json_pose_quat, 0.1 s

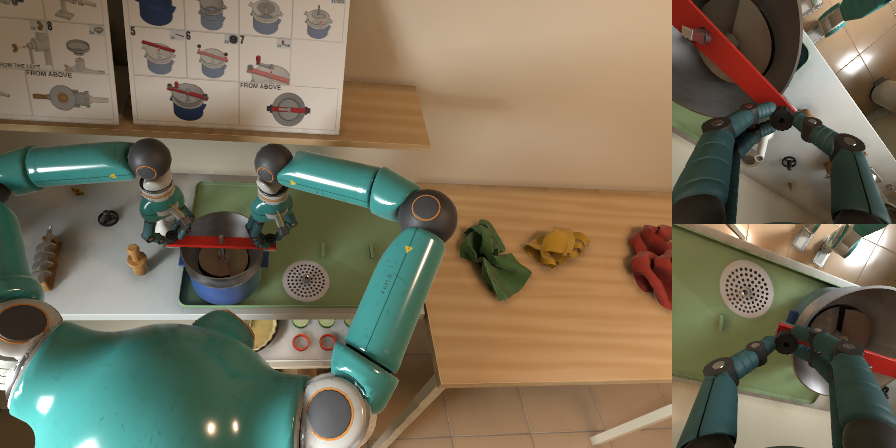R 423 -37 173, -1 1 -100, -57 82 1, 16, tips 0 -16 145, 12 16 147, -12 17 146. L 372 173 171, 0 0 -100, -85 53 0, 15, tips 0 16 145, 12 -17 146, -12 -15 146. Base. Camera -162 -180 1033, 61 1 -79, 18 -98 13
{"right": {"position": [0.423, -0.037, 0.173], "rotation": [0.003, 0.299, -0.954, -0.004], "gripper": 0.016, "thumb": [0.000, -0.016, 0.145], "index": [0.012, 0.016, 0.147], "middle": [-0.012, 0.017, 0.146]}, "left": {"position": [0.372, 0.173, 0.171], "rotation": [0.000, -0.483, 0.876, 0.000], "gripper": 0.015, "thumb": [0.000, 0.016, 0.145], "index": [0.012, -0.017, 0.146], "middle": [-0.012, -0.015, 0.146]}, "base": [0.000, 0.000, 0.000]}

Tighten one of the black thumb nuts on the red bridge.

{"right": {"rotation": [0.004, 0.064, -0.998, -0.001], "gripper": 0.001, "thumb": [0.000, -0.011, 0.143], "index": [0.012, 0.011, 0.146], "middle": [-0.012, 0.013, 0.145]}, "left": {"position": [0.373, 0.174, 0.169], "rotation": [0.000, -0.261, 0.965, 0.000], "gripper": 0.001, "thumb": [0.000, 0.008, 0.142], "index": [0.012, -0.010, 0.144], "middle": [-0.012, -0.009, 0.144]}}
